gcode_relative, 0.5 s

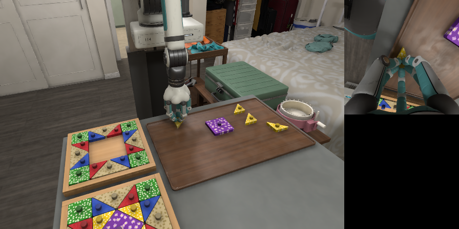R 452 2 33, 0 0 -100, 93 -37 0, 13, tips 0 -14 146, 14 -4 147, 9 12 147, -8 11 147, -14 -5 146. Base. Camera 1124 -172 537, -80 18 -58, 25 97 -4

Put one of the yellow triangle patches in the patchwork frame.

G91 G1 X0.1 Y-0.2 Z10.8 A0.0 B0.0 C0.0 S0.0
M100 (thumb) 0.0 2.6 -1.3
M100 (index) -5.1 1.7 -2.7
M100 (middle) -3.8 -5.1 -3.9
M100 (ring) 3.5 -5.2 -3.5
M100 (little) 5.6 1.8 -3.3
